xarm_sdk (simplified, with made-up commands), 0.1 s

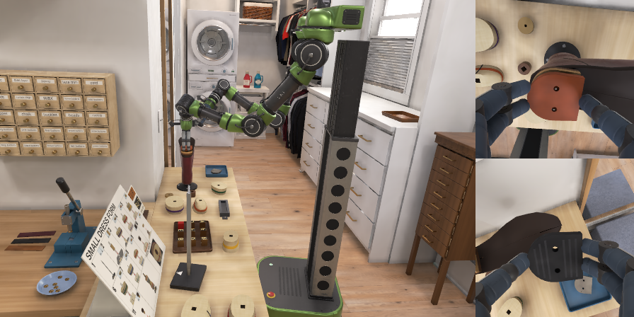R 620 -182 316, 51 4 -86, -6 -100 -8, 52, tips 0 -35 145, 12 34 146, -12 34 146. L 641 26 242, 0 0 -100, 19 -98 0, 52, tips 0 35 145, 12 -34 146, -12 -34 146. Base. Camera 255 1651 770, 7 -94 -33, -99 -9 5
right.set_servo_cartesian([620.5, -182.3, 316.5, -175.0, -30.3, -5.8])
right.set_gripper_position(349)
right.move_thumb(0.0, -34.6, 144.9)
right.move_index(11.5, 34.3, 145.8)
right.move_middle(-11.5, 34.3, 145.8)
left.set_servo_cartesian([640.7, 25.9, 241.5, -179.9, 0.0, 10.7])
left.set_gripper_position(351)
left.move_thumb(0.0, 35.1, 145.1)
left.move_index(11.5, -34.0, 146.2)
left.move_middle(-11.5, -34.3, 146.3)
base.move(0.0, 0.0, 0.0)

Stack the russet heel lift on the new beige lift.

right.set_servo_cartesian([620.5, -182.3, 316.6, -175.0, -30.3, -5.8])
right.set_gripper_position(248)
right.move_thumb(0.0, 6.3, 129.5)
right.move_index(11.5, -0.8, 133.3)
right.move_middle(-11.5, -0.7, 133.8)
left.set_servo_cartesian([640.8, 26.2, 232.7, -179.9, 0.0, 10.7])
left.set_gripper_position(251)
left.move_thumb(0.0, 30.1, 145.1)
left.move_index(11.5, -31.0, 146.2)
left.move_middle(-11.5, -30.2, 146.3)
